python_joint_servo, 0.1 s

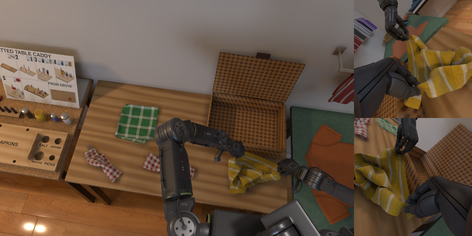R joints 56 68 -93 120 36 -30 36, 424 -194 134, 5 5 -100, 77 64 7, 0, tips 13 31 105, 19 42 105, 5 43 106, -11 38 102, -23 39 92. L joints 93 19 -138 90 -12 11 88, 471 7 118, 6 -7 -100, -3 100 -7, 0, tips 11 -31 105, 18 -42 106, 1 -42 106, -11 -38 103, -24 -40 92. Torso joints 827. Base. Camera -29 219 1420, 45 6 -89, 15 -99 1
right.servo_j([0.979, 1.193, -1.621, 2.100, 0.624, -0.527, 0.624])
right.gripper.move(0.000)
right.move_thumb(0.013, 0.031, 0.105)
right.move_index(0.019, 0.042, 0.105)
right.move_middle(0.005, 0.043, 0.106)
right.move_ring(-0.011, 0.038, 0.102)
right.move_little(-0.023, 0.039, 0.092)
left.servo_j([1.620, 0.337, -2.406, 1.579, -0.212, 0.184, 1.543])
left.gripper.move(0.000)
left.move_thumb(0.011, -0.031, 0.105)
left.move_index(0.018, -0.042, 0.106)
left.move_middle(0.001, -0.042, 0.106)
left.move_ring(-0.011, -0.038, 0.103)
left.move_little(-0.024, -0.040, 0.092)
torso.move(0.827)
base.move(0.000, 0.000, 0.000)

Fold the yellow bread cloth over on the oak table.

right.servo_j([1.168, 1.204, -1.729, 2.079, 0.984, -0.435, 0.240])
right.move_thumb(0.016, 0.060, 0.091)
right.move_index(0.016, 0.028, 0.099)
right.move_middle(0.004, 0.034, 0.102)
left.servo_j([1.667, 0.430, -2.380, 1.672, -0.230, 0.187, 1.503])
left.move_thumb(0.016, -0.062, 0.091)
left.move_index(0.016, -0.025, 0.097)
left.move_middle(0.004, -0.033, 0.101)
left.move_ring(-0.011, -0.039, 0.102)
left.move_little(-0.023, -0.041, 0.092)
